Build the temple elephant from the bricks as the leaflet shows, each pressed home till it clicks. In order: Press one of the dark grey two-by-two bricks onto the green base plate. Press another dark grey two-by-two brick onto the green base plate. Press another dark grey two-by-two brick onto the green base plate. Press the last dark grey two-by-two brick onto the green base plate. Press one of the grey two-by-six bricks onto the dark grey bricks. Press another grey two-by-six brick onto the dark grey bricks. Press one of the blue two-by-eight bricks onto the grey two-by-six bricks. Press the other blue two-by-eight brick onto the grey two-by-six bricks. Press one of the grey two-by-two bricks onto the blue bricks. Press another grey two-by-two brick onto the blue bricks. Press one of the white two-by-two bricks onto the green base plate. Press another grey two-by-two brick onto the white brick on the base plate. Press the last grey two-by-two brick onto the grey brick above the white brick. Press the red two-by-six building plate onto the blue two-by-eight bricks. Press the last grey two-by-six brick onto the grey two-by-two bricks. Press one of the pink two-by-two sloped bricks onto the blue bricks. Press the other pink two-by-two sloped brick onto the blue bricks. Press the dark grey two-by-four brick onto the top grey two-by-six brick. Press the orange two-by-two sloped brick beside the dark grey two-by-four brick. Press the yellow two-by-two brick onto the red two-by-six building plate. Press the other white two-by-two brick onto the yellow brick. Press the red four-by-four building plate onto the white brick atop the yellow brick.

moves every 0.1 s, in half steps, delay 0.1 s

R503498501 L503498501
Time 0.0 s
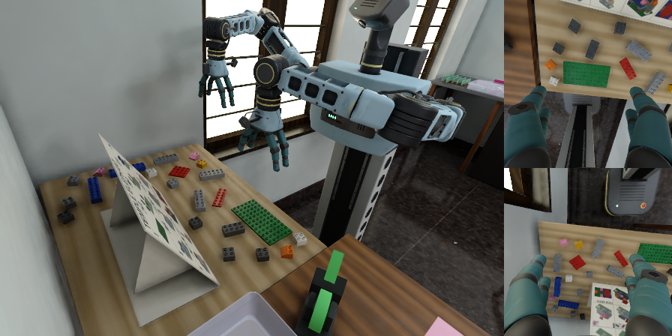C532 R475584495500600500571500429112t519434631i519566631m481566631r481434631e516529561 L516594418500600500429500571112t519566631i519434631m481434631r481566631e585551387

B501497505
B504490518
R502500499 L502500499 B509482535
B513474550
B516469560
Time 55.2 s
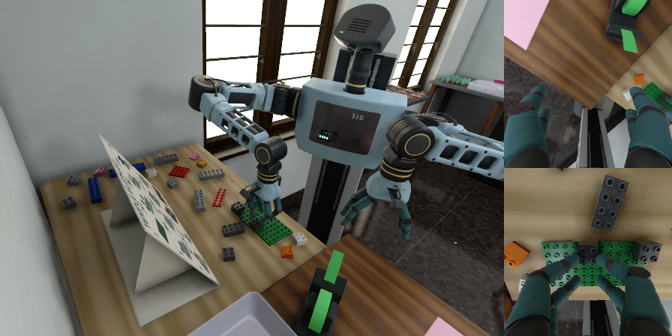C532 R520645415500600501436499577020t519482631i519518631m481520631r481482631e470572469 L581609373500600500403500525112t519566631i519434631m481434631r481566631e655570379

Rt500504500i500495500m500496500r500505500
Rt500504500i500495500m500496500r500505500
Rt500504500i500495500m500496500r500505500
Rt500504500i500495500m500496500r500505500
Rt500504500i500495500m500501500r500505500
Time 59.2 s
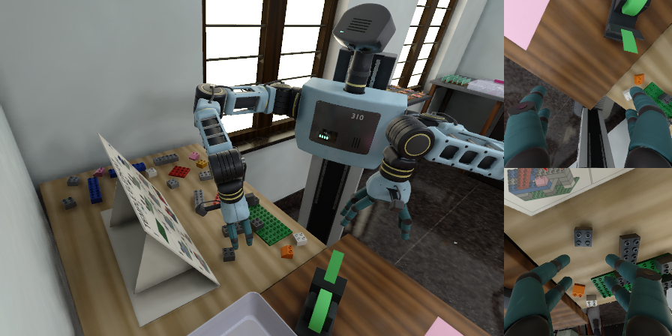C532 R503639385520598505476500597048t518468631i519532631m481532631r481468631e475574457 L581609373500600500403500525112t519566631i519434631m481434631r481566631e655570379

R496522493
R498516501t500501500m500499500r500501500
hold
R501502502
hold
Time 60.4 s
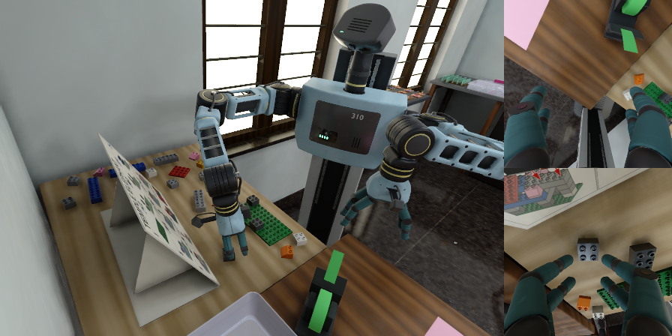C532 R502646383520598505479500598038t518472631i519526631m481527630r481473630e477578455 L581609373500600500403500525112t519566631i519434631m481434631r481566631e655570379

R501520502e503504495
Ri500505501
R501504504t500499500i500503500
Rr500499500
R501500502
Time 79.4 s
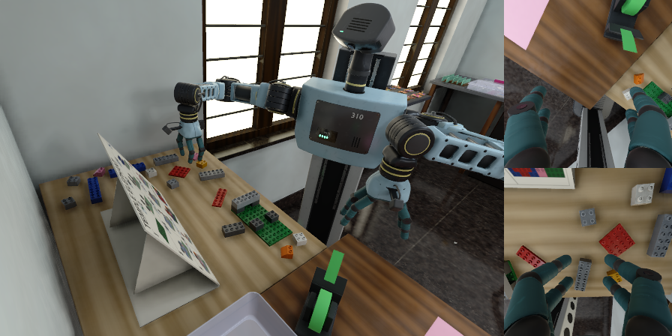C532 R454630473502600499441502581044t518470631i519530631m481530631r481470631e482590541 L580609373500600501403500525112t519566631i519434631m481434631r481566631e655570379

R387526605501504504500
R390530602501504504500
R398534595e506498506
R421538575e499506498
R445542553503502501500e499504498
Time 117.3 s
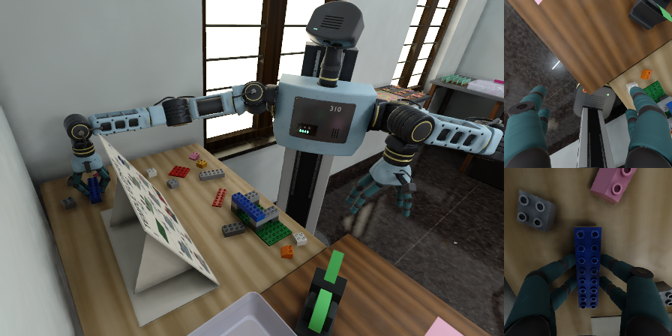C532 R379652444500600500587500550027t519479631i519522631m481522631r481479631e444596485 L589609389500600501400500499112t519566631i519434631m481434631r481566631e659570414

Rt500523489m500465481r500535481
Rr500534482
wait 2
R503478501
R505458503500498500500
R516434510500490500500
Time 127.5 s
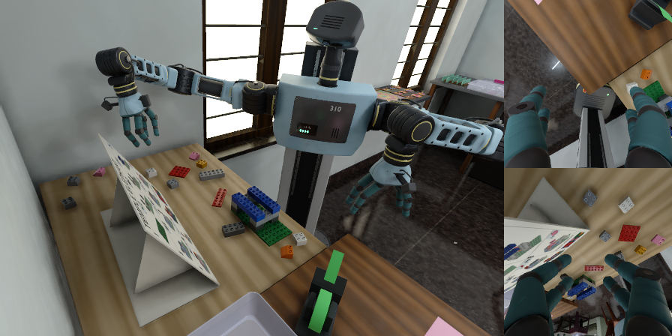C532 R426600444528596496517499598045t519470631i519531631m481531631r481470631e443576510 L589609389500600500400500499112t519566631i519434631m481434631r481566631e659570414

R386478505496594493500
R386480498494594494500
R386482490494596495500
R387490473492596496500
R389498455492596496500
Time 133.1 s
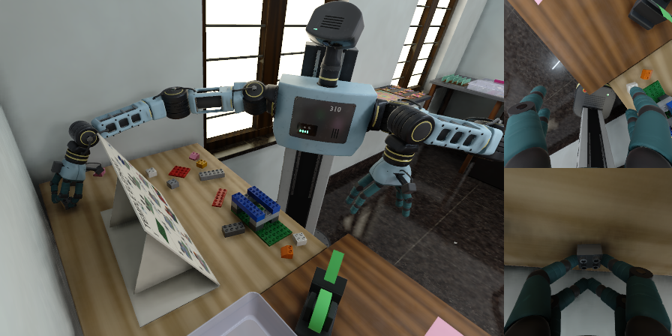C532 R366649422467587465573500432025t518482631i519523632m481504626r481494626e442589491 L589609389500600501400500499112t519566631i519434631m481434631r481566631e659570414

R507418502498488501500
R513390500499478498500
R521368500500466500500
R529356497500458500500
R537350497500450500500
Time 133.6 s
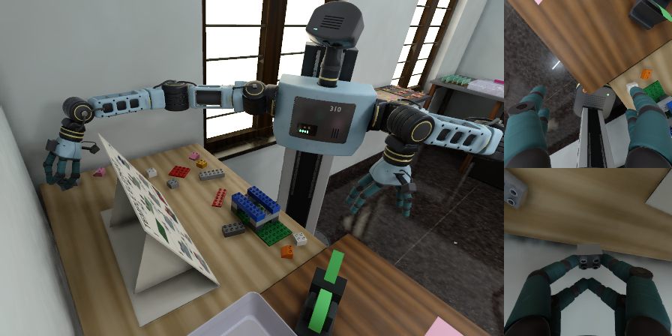C532 R368628422472587460582500443025t518482631i519523632m481504626r481494626e442584494 L589609389500600501400500499112t519566631i519434631m481434631r481566631e659570414

R543350497499444498500
R549352495499440498500
R553354494498436501500
R565360494500432500500
R583368497500428500500
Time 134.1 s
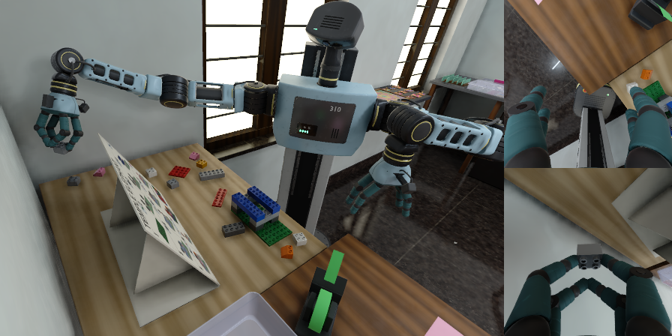C532 R377596420492587452599500483025t518482631i519523632m481504627r481494626e442578486 L588609389500600501400500499112t519566631i519434631m481434631r481566631e659570414

R606390502500424500500
R624414507500424500500
R638448513500422500500e491512538
R646478519500420500500e485516564
R654508522501418497500t501525488i499459477e486516574
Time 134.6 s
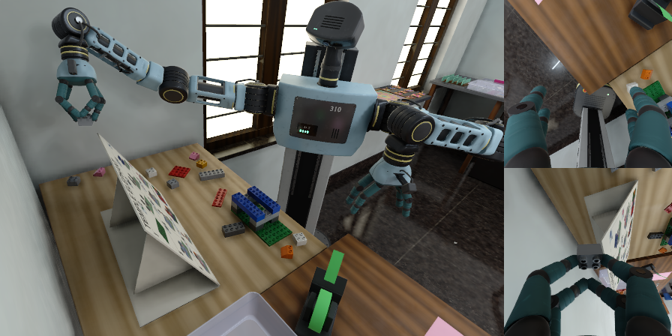C532 R402576421518587454592501538025t518482631i519523632m481504627r481494626e444571481 L589609388500600501400500499112t519566631i519434631m481434631r481566631e659570414

R657526524503416495500i499459477
R654540522503416495500i499459476
R650548522503416495500i499459476
R646556523501418496500i499459476
R642560524501420496500i499459476
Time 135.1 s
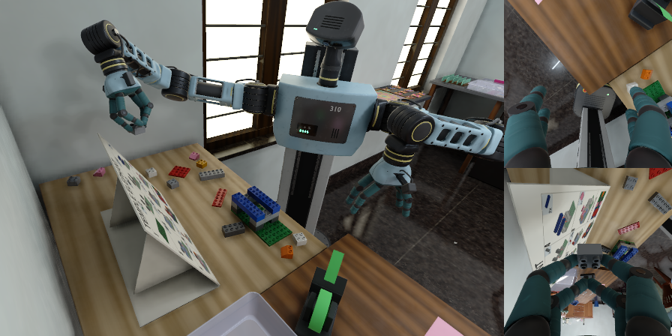C532 R432582424539588472558501581024t519482631i519523632m481504627r481494626e442576496 L589609389500600501400500499112t519566631i519434631m481434631r481566631e659570414

R642564524501420497500i499459476
R640566525503422497500i499459476
R640568525503426497500i499459476
R639570523501428497500i499459476
R639572523501432497500i499459476
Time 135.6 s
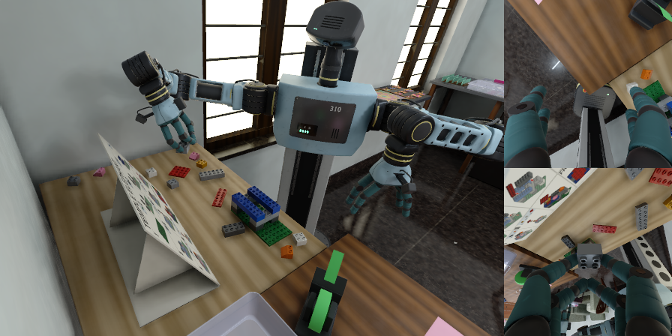C532 R463596429548588499503499600024t519482631i519523632m481504627r481494626e442578500 L589609389500600501400500499112t519566631i519434631m481434631r481566631e659570414

R639574523501436497500i499459476
R638576523501440497500i499459476
R636578524499444498500i499459476
R629580524499450498500i499459476e504512434
R619582523499456498500i499459476e507514431
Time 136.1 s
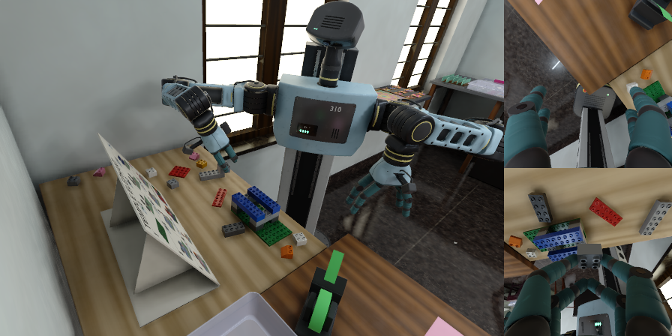C532 R495614434541588524453498588024t519482631i519523632m481504627r481494626e442580491 L589609388500600501400500499112t519566631i519434631m481434631r481566631e659570414

R592578519499466498500t500525489i499459476e510514440
R563570514499476498500i499459476
R536554507i499459476
R516538505i499459476
R505522503i499459476
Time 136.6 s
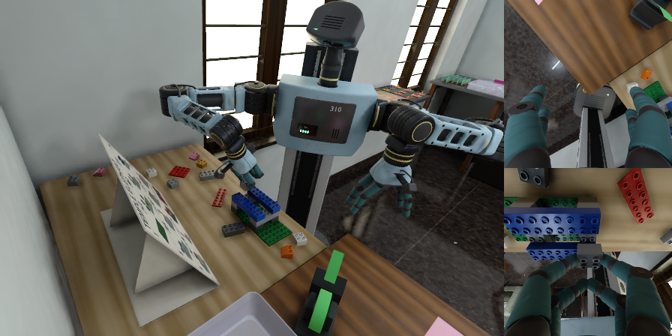C532 R510629437536588532435498576024t519482631i519523632m481504627r481494626e443583480 L589609388500600501400500499112t519566631i519434631m481434631r481566631e659570414

R503510501500500500500
R501502502
hold
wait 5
R500500500
hold
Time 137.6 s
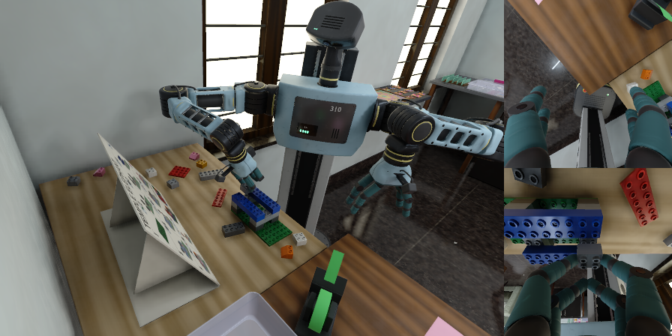C532 R511631437536588532435498576024t519482631i519523632m481504627r481494626e443584479 L589609388500600501400500499112t519566631i519434631m481434631r481566631e659570414

hold
R501500502
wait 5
R503506501
R503512501502498499500
R503512501
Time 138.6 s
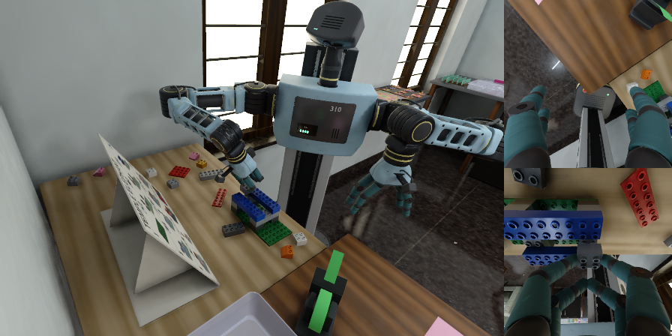C532 R511632437536588532435498576024t519482631i519523632m481504627r481494626e443584479 L589609389500600501400500499112t519566631i519434631m481434631r481566631e659570414

R501508502
R501506502
R501504502
hold
hold
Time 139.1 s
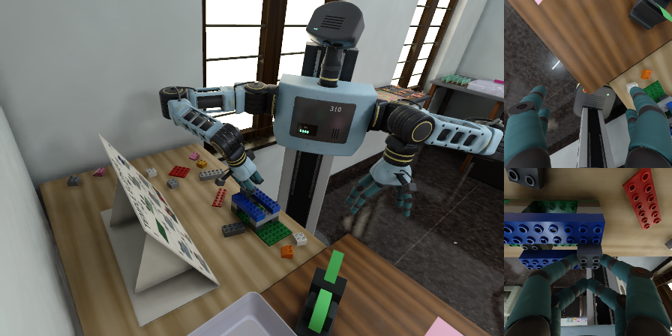C532 R511634437536587533435498576024t519482631i519523632m481504627r481494626e443585479 L589609389500600501400500499112t519566631i519434631m481434631r481566631e659570414

hold
R501502502
R501506502
R501512502
R501518502
R503516501
R503510501
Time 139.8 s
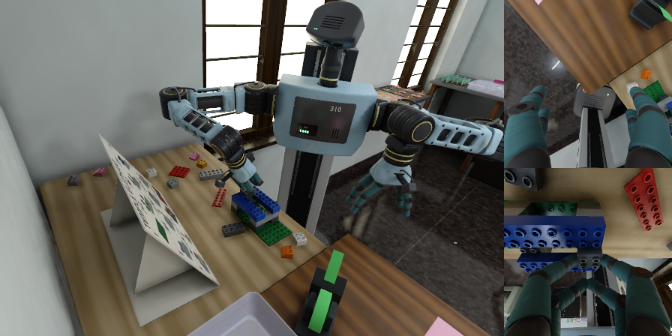C532 R511636437536587534435498576024t519482631i519523632m481504627r481494626e443585479 L589609389500600501400500499112t519566631i519434631m481434631r481566631e659570414

R501506502498500501500
R501504502
R501504502
hold
hold
R501506502
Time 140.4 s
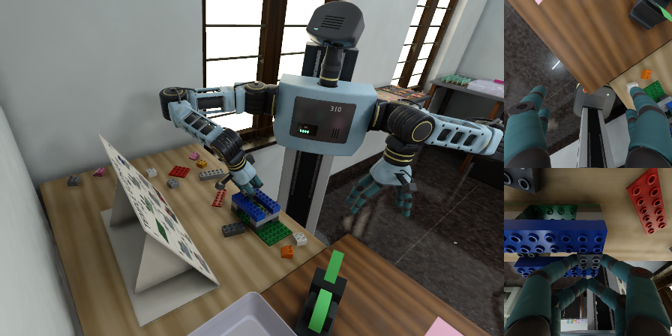C532 R511637437536587533435498576024t519482631i519522632m481504627r481494626e444586479 L589609389500600501400500499112t519566631i519434631m481434631r481566631e659570414

R501508502
R501512502
R501514502
R501514502
R501514502
hold
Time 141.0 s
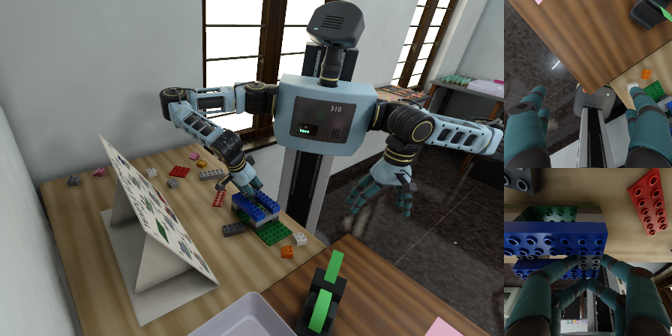C532 R511639437536588533435498576024t519482631i519522631m481504627r481494626e444586479 L589609389500600500400500499112t519566631i519434631m481434631r481566631e659570414

R501514502t499526487i500460478
hold
hold
hold
R501506502500500500500t501520492i500468486m500483490r500517490
R501498502t500507498i500488497m500494497r500506497
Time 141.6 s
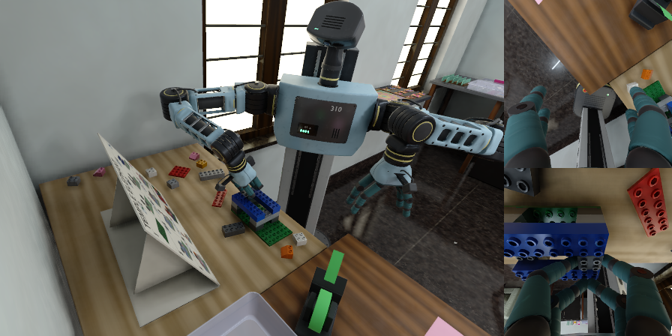C532 R511639437535588532435498576024t518482630i519523631m481504627r481494626e444586479 L589609389500600501400500499112t519566631i519434631m481434631r481566631e659570414

Rt500499500i500501500m500501500r500499500
R501496502t500497500i500503500m500503500r500497500
R501482502t500495500i500504500m500505500r500495500
R499464503t500487500i500510499m500519502r500483502
R490442501i500508499m500520503r500481503
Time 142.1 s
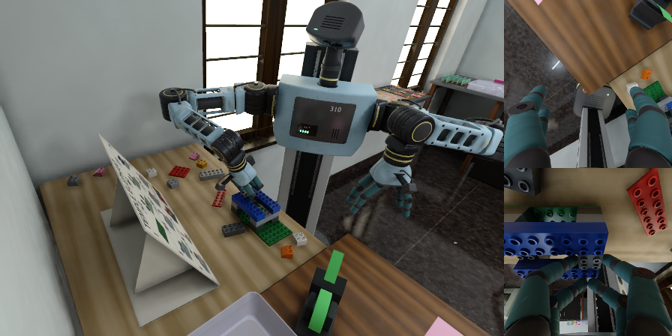C532 R511638437535588533435498576032t518479630i519527632m481508627r481491627e444586479 L589609388500600501400500499112t519566631i519434631m481434631r481566631e659570414

R475430500t500494500i500502499m500517503r500484503
R449438497i500498500m500510502r500490502
R425454496
R416482501500500500500t500501501m500503501r500497501
R418504507500506500500
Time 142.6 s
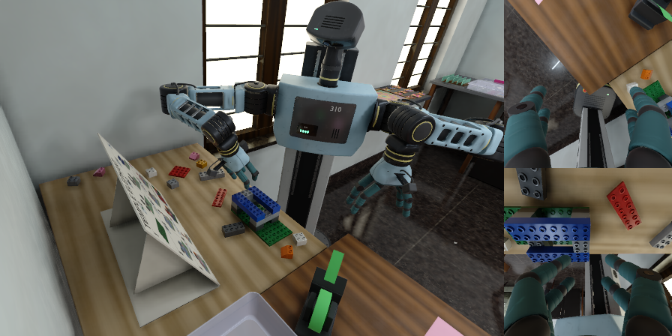C532 R505626436535588532435498576046t518469630i519532631m481528631r481472630e442583483 L589609388500600501400500499112t519566631i519434631m481434631r481566631e659570414

R421526517500518500500
R421540523501534502500m500501500r500499500
R422550527501544502500
R427554529500546500500
R441548525498536501500
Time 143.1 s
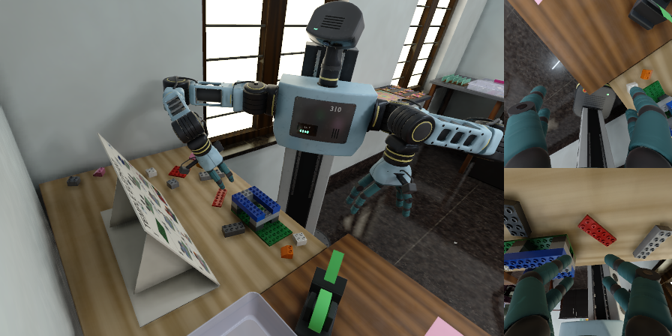C532 R487630439540588527446499584044t518470631i519531631m481530631r481470631e442581499 L589609388500600501400500499112t519566631i519434631m481434631r481566631e659570414

R456538520498526501500
R475522512
R490510507501506502500
R499502503
hold
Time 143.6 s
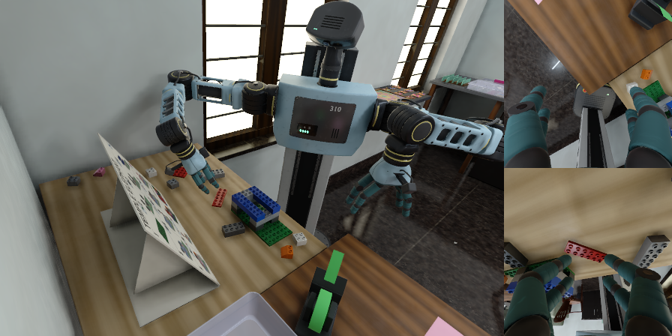C532 R476638443545588517466499594044t518470631i519531631m481530631r481469631e443579509 L589609389500600501400500499112t519566631i519434631m481434631r481566631e659570414

hold
B503503500
B512511500
B521519499
B523521499
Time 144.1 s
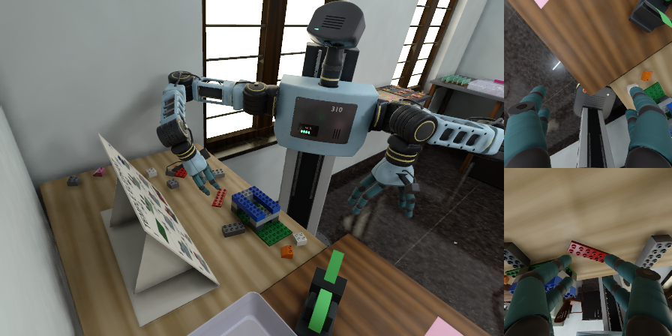C532 R478639440545588517466499594044t518470631i519531631m481530631r481469631e444579507 L590608386501600500400501499112t519566631i519434631m481434631r481566631e660570411

B516515500
hold
hold
hold
hold
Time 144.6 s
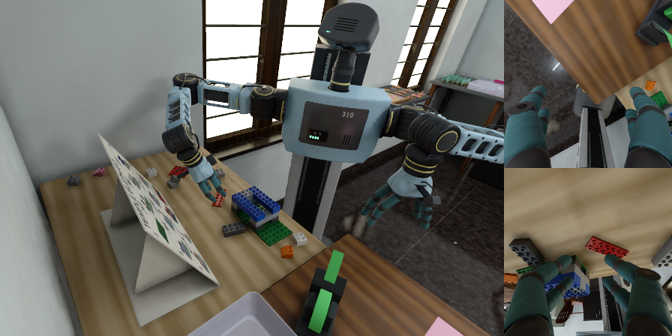C532 R482638434545588517466499594044t518470631i519530631m481530631r481469631e450579499 L595609379500600500400500499112t519566631i519434631m481434631r481566631e665570404

hold
hold
hold
hold
hold
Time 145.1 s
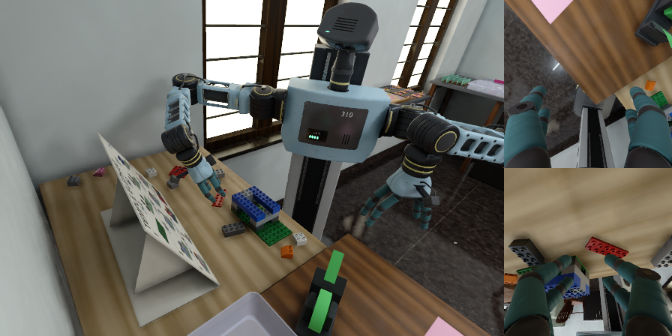C532 R482639433545588517466499594044t518470631i519530631m481530631r481469631e449579499 L595609378500600501400500499112t519566631i519434631m481434631r481566631e665570404

hold
hold
R487490512500504500500
R469480529500508500500
R442466548500518500500
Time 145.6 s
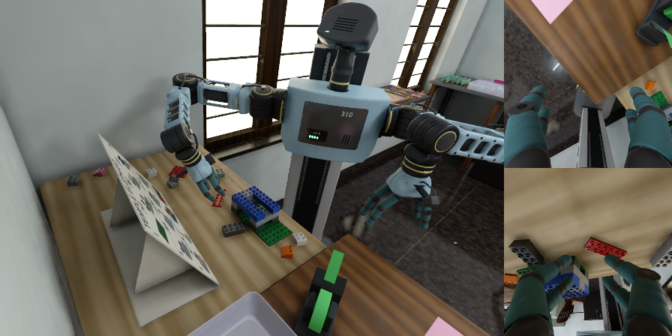C532 R481638434545588517467499594044t518470631i519530631m481530631r481469631e449579500 L595609378500600501400500499112t519566631i519434631m481434631r481566631e665570404

R422454565500528500500
R402446575500538500500
R392442583500546500500e547478594
R384442583500552500500e547484584
R379444580500556500500e542490566
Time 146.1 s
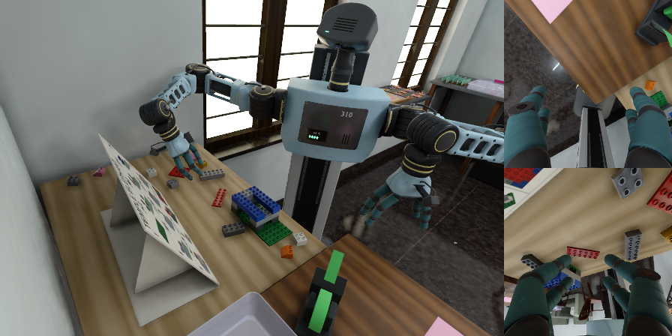C532 R461627449548588504493499600044t518470631i519530631m481530631r481469631e457574518 L595609379500600501400500499112t519566631i519434631m481434631r481566631e665570404

R372450574500560500500e531492545
R369458565500560500500e518494524
R373476544500556500500e500500500
R382496519501552502500
R400524481501548502500
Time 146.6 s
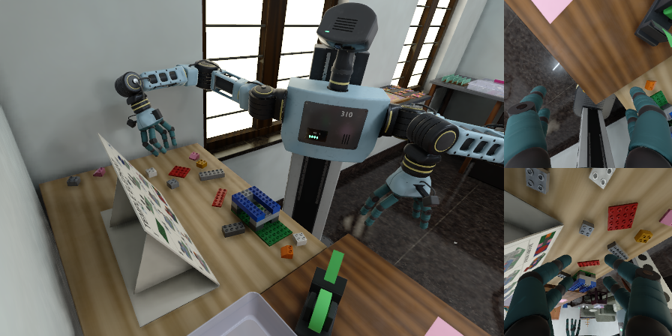C532 R434619463546587482536500593044t518470631i519530631m481530631r481469631e463573527 L595609379500600500400500499112t519566631i519434631m481434631r481566631e665570404

R415550449501546502500
R430570426501542502500
R439582419501538502500
R455580432501530502500
R470570453501522504500
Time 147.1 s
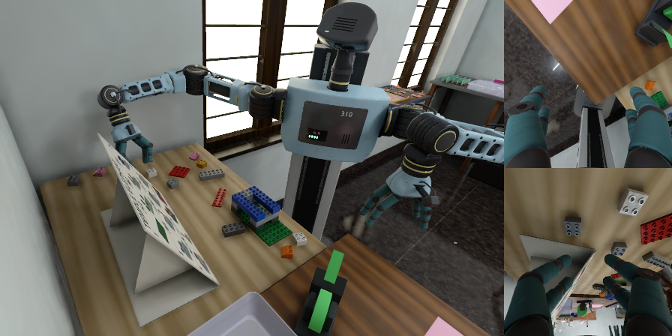C532 R416631450539587469563499577044t518470631i519530631m481530631r481469631e455575516 L595609378500600500400500499112t519566631i519434631m481434631r481566631e665570404

R486554475
R497538490
R501522497
hold
hold
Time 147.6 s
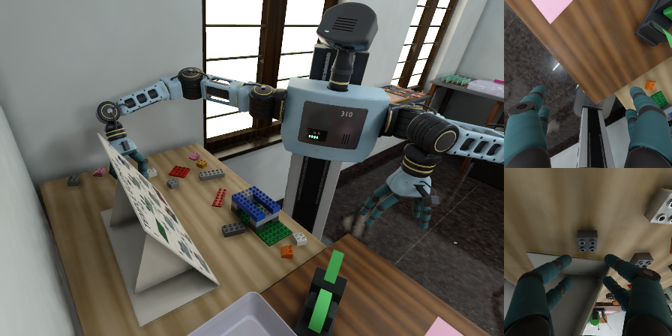C532 R413641446535588467569500573044t518470631i519530631m481530631r481469631e453577510 L595609378500600500400500499112t519566631i519434631m481434631r481566631e665570404

hold
hold
R502510499t500503499i500496499m500496499r500503499
R502522499498502501500t500507498i500490498m500490498r500510498
R502532499t500503500i500496500m500496500r500504500
R503534501t500499501i500501501m500501501r500499501
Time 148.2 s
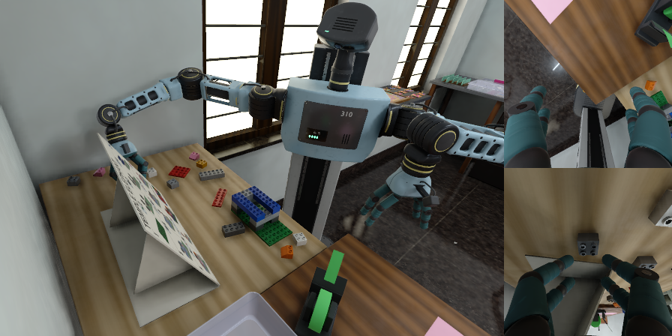C532 R413644446535588466569500572035t518474630i519525630m481525630r481474630e452577510 L595609378500600501400500499112t519566631i519434631m481434631r481566631e665570404

R503528501500500500500i500504501m500504501
R503520501
hold
hold
hold
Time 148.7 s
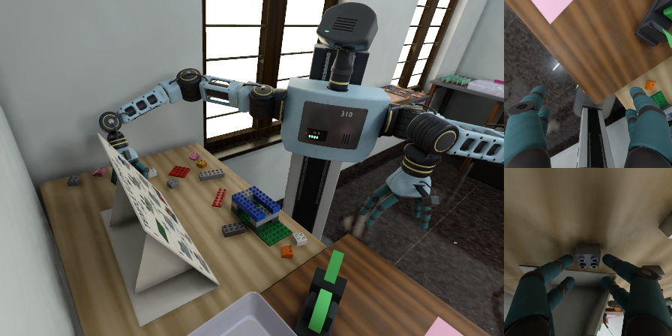C532 R413649446535587466569500572040t518472631i519528631m481528631r481472631e452578508 L595609378500600501400500499112t519566631i519434631m481434631r481566631e665570404

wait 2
Rt500507500i500494500m500494500r500506500
Rt500513500i500488500m500488500r500512500
Rt500513500i500488500m500488500r500512500
Rt500502499i500496500m500496500r500507500
Rt501509496i500485495m500489496r500511496
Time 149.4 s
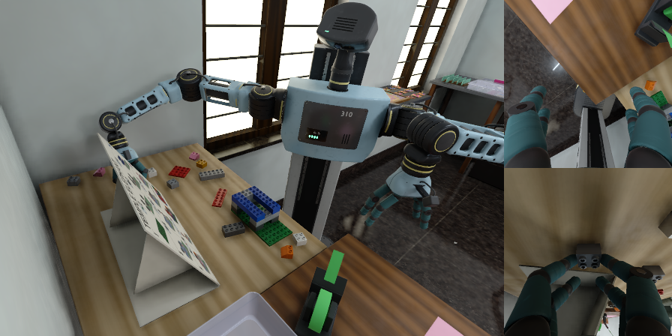C532 R413649446535587466569500572027t518480633i519523632m481518631r481482631e452578508 L595609378500600501400500499112t519566631i519434631m481434631r481566631e665570404

Rt501519491i500471486m500477488r500522488
Rt500526487i500462478m500469481r500530481
Ri500463479m500478486r500522486
Rt500526488i500460478m500480488r500520488
Ri500460478
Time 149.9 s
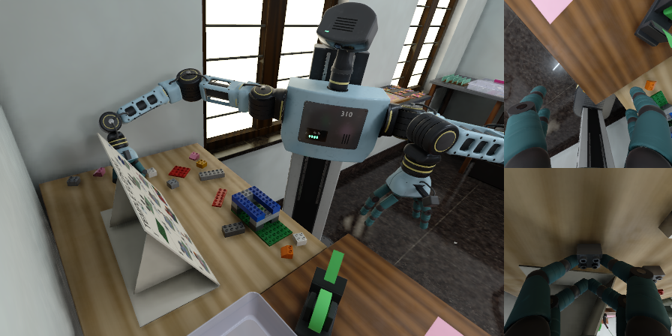C532 R413649446535587466569500572025t518482630i519522631m481505625r481495625e452578508 L595609378500600501400500499112t519566631i519434631m481434631r481566631e665570404

hold
hold
R503478501
R501460504
R500450519e509496522
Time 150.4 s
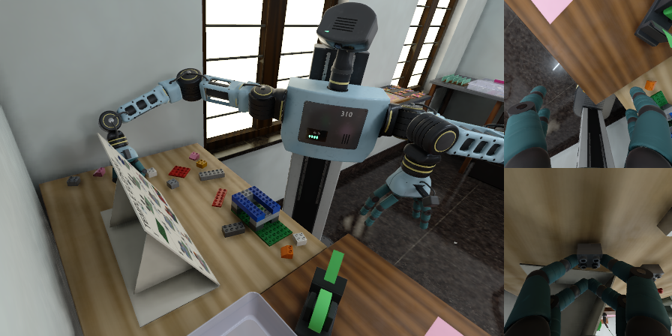C532 R413647446535587466569500572024t519482630i519522631m481505626r481495626e452578509 L595609378500600501400500499112t519566631i519434631m481434631r481566631e665570404

R499452538e512498530
R506466553
R518478557
R548484539
R581482516
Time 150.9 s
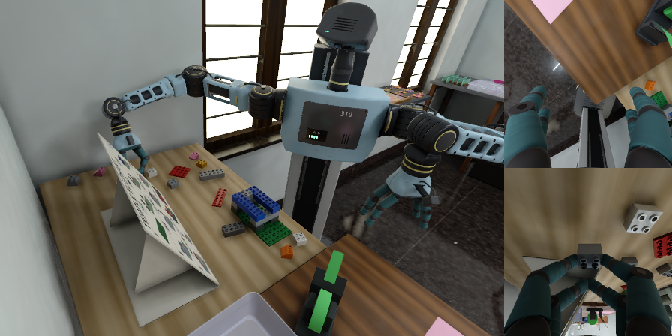C532 R414640454534588466569501572024t519482630i519522631m481505626r481495626e455576516 L595609378500600501400500499112t519566631i519434631m481434631r481566631e665570404

R605480494499498498500
R618478481499494498500
R621476472499478498500e521490527
R619476466501458497500e504498505
R622476461501436497500e486504481
